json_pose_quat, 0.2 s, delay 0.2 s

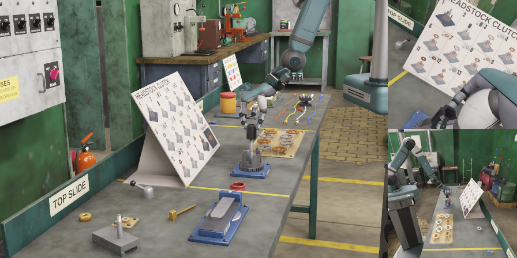R 109 499 147, -22 11 -97, 45 89 0, 10, tips 15 30 125, 15 65 126, 7 45 66. Base. Camera -1414 890 543, 96 -13 -25, -14 -99 -2
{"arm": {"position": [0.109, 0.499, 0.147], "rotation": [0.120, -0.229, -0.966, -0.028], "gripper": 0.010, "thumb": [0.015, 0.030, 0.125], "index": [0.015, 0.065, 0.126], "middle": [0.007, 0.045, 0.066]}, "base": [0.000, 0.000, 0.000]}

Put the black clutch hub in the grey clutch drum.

{"arm": {"position": [0.108, 0.499, 0.119], "rotation": [0.119, -0.230, -0.965, -0.028], "gripper": 0.000, "thumb": [0.016, 0.036, 0.123], "index": [0.016, 0.060, 0.125], "middle": [0.007, 0.044, 0.066]}}
